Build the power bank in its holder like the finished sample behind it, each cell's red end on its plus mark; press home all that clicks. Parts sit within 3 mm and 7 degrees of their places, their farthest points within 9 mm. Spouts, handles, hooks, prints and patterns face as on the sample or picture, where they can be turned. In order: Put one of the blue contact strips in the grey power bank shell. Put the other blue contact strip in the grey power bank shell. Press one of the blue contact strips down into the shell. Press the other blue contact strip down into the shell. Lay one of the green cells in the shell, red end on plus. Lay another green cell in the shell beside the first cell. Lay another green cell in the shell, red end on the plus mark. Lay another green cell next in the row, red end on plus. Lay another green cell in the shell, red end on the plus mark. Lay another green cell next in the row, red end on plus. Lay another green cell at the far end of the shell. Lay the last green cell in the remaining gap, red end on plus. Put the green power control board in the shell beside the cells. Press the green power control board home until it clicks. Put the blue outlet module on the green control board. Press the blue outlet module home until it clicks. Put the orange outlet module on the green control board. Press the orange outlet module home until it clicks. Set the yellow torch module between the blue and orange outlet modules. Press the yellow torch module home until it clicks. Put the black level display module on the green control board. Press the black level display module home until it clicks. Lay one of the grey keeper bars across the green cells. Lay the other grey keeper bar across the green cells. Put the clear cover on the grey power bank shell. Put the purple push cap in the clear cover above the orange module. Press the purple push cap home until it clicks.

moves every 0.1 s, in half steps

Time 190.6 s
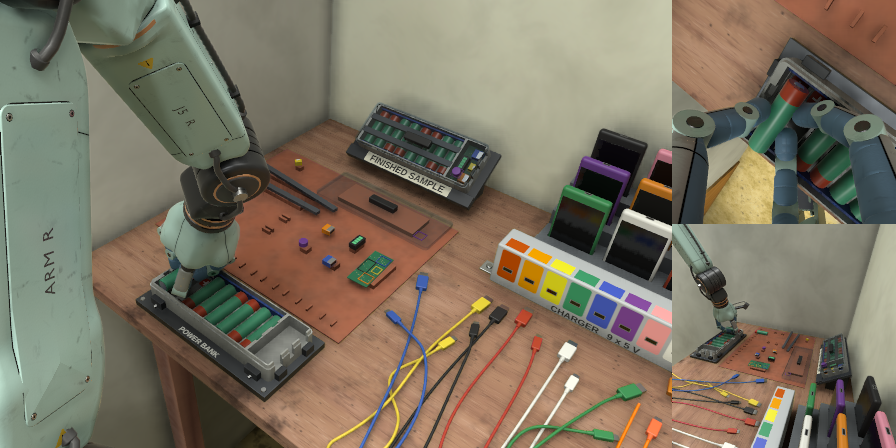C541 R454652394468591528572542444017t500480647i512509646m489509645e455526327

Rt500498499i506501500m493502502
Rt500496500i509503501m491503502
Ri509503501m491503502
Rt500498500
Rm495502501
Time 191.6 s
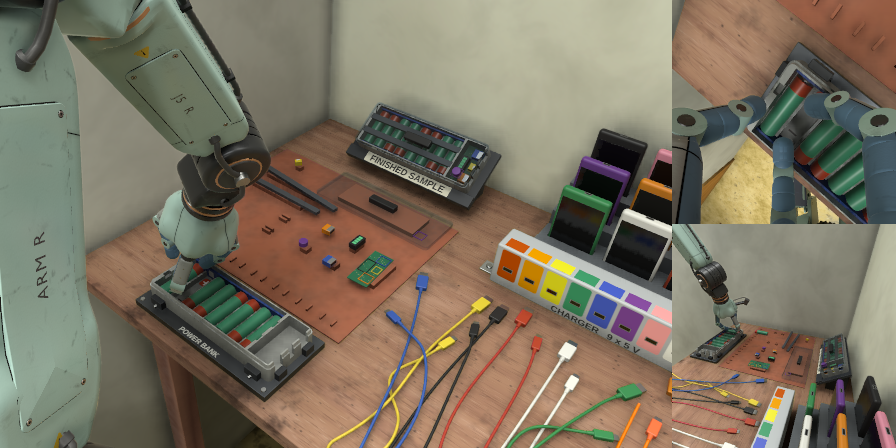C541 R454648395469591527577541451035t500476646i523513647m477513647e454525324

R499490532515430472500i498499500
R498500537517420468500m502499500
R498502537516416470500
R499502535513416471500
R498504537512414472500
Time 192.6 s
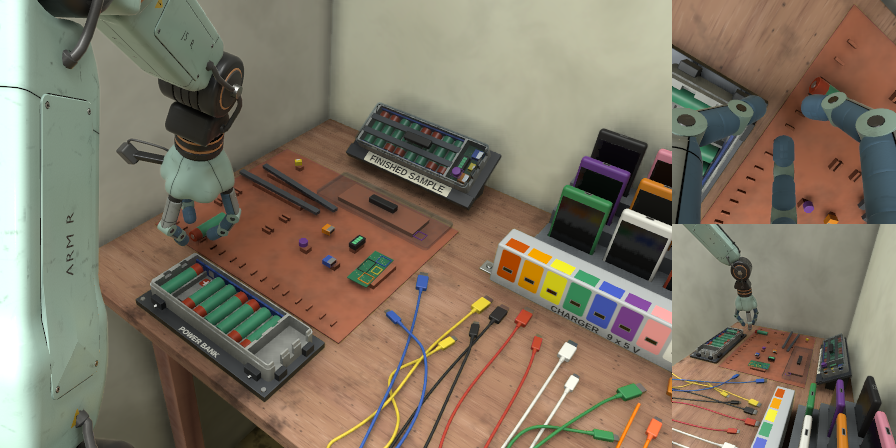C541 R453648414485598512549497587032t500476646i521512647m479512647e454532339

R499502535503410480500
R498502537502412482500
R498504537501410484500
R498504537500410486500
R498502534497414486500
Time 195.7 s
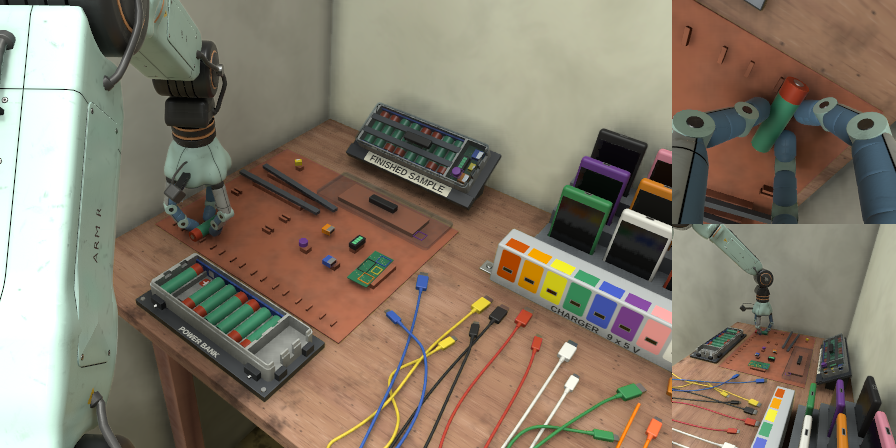C541 R453658429500600500422500563020t500480647i514509646m485510647e452546357

Ri493494496
R500490500i494493496
R500478500m506493496
R499460497500504500500
R501450494500514500500
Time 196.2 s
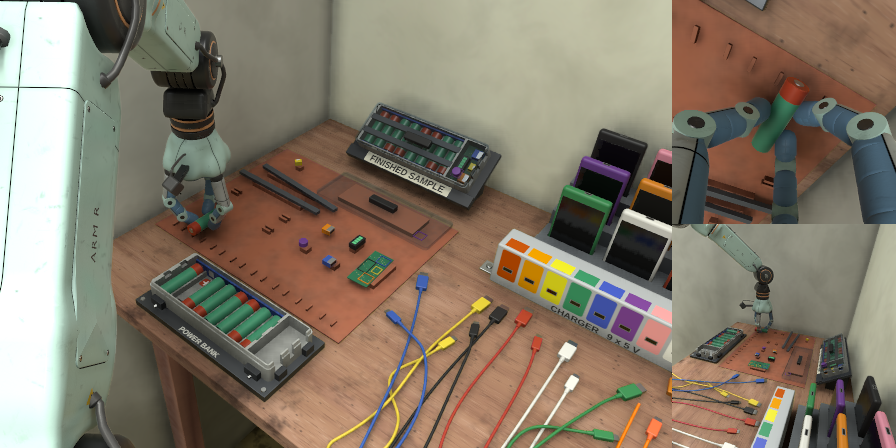C541 R453653429500600500423500564019t500480647i514509646m486510646e452544355

R502460482500542500500
R502478471500572500500i495493497m505492497
R502492463500586500500
R503498464500590500500
R503500464499592502500
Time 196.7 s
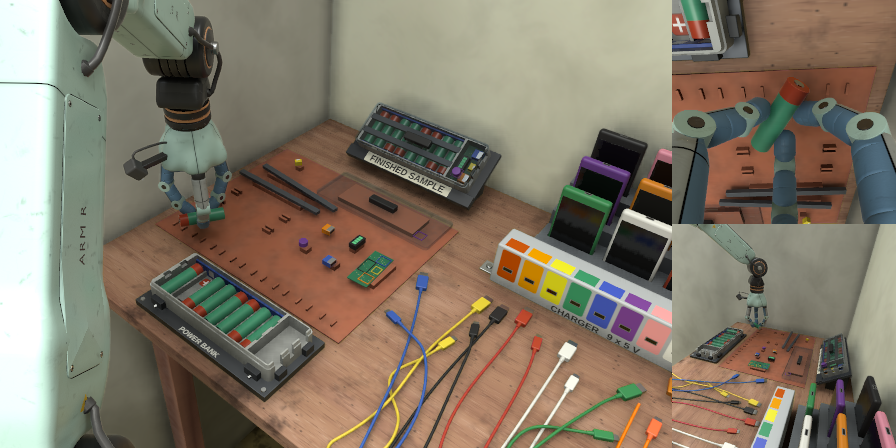C541 R453648422500600501468499595020t500480647i514509646m485509646e451538348

R502500463499592502500
R503500462500592500500i496492497
R503500462498592499500
R503500462500594500500
R504500463500592500500
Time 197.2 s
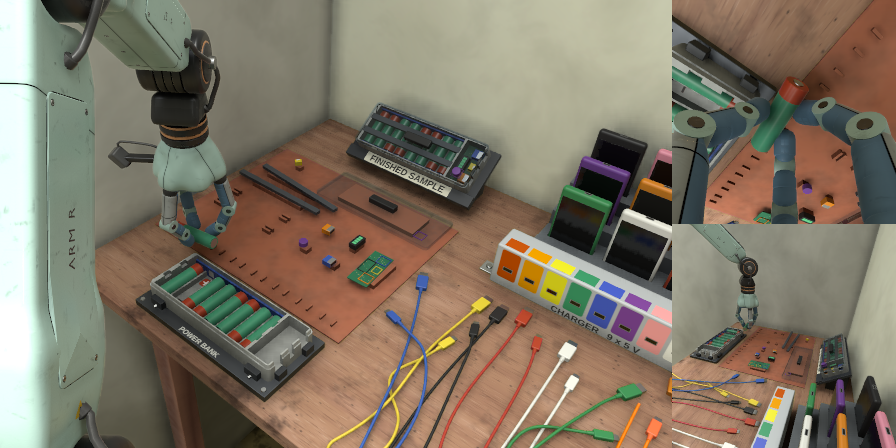C541 R454648412500600500552500586020t500480647i514508646m485509646e451533341

R504500463500592500500
R503500462500592500500
R502500463500592500500
R502500463500592500500i497493497m504492497
R503498462500592500500
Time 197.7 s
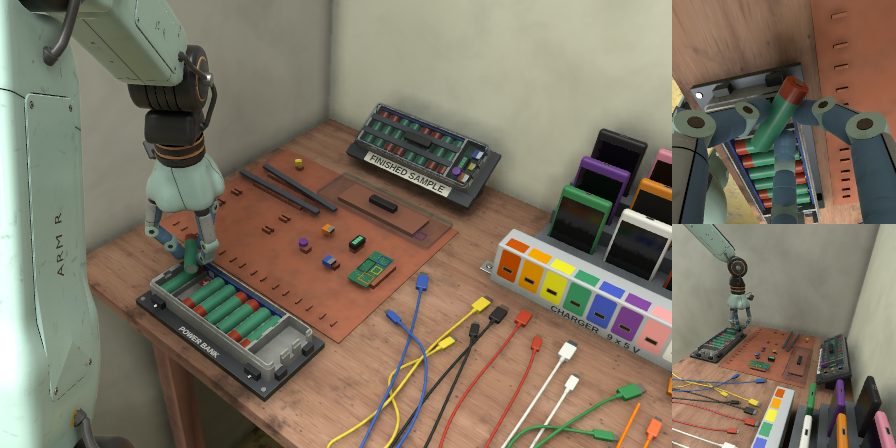C541 R455648401500600500600500507020t500480647i514508646m485509646e451529334

R504500463500588500500
R503500469500578500500
R502500473500566500500
R501500479500550500500
R501500487500532500500
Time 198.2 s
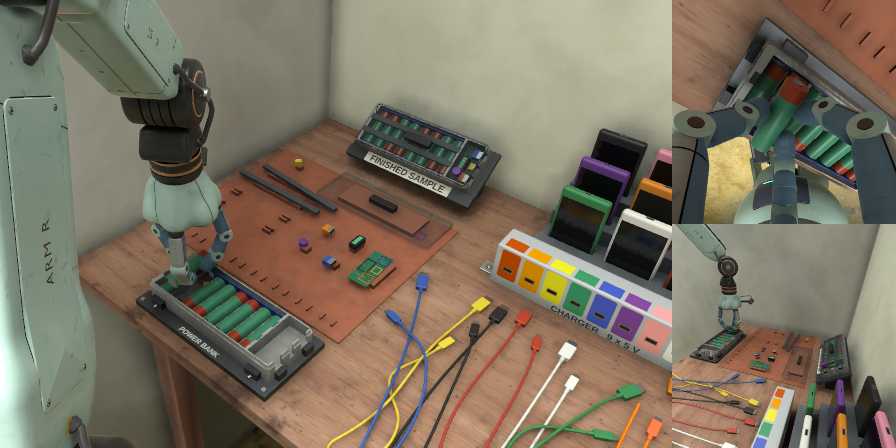C541 R456648392500600501582500443020t500480647i514508646m485509646e451527328

R500500493499516502500
hold
hold
hold
R500506500500502500500
R500512500498506499500
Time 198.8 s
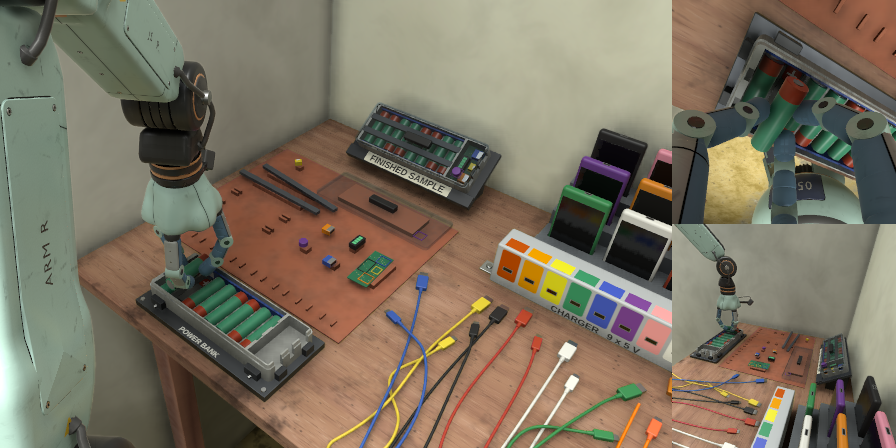C541 R456649391500600500577500437020t500480647i514508646m485509646e451527328

R500516500t500512495i497493498
R500514500
R500508500
R500502500502500501500
hold
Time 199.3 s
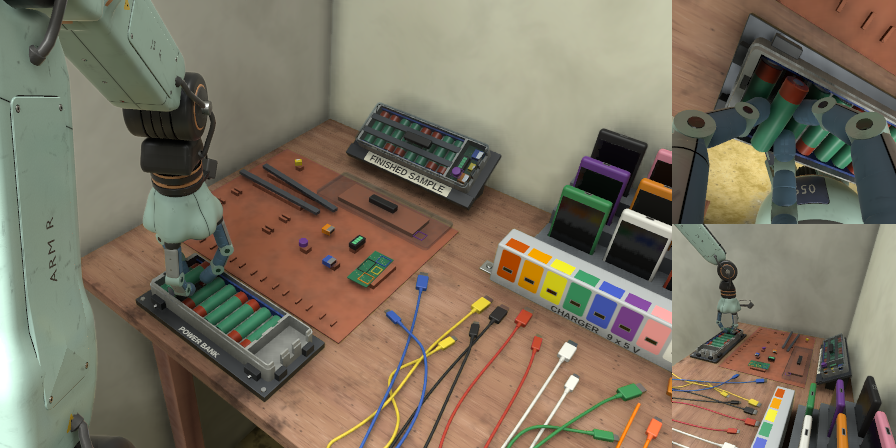C541 R456652391500600500576500435020t500480647i514508646m485509646e451528330

hold
R500500500t500509496i498495498m503495498
Rt500503499i499498499m501498499
Rt500499500i501501500m499500500
Rt500497500i503502500m497501500
Rt500495500i505502500m495502500
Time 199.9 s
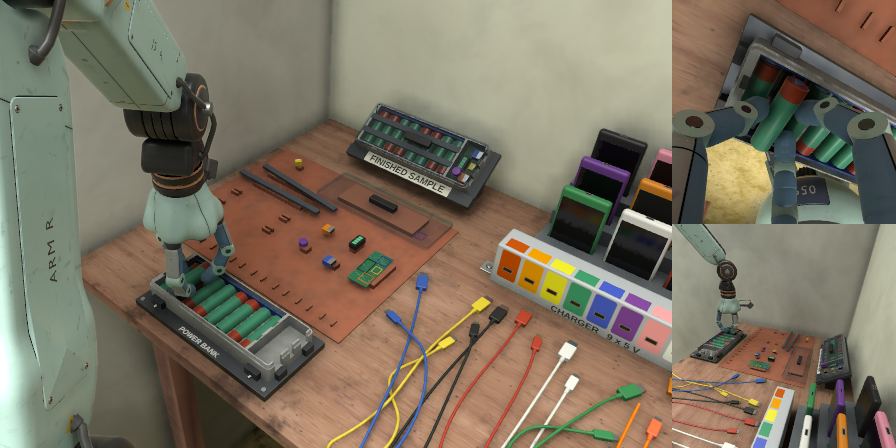C541 R456652391500600500576500435022t500479648i515509646m484510647e451528330

Rt500495499i507502500m495502500
Ri504502500
hold
R502498501t500501500
R504482500t500502500
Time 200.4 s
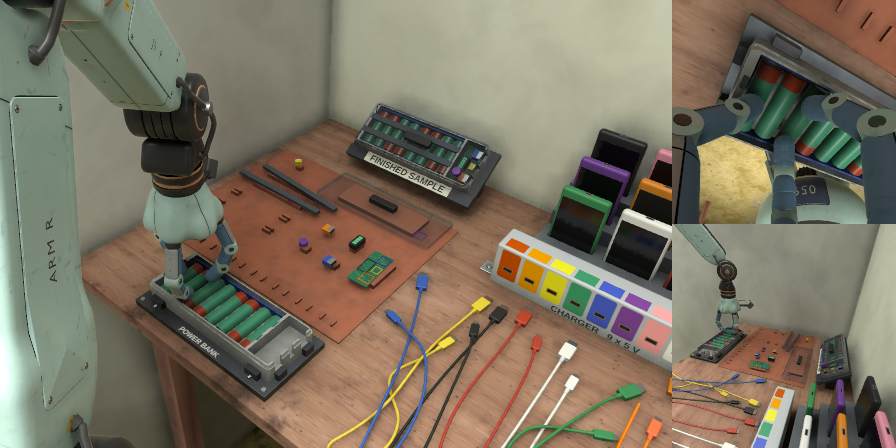C541 R456651392500600500576500435033t500474647i521512646m479512647e451528330

R512468503500504500500t500502500
R542472508500510500500
R576486514500518500500
R594498519500524500500
R602504521498526499500
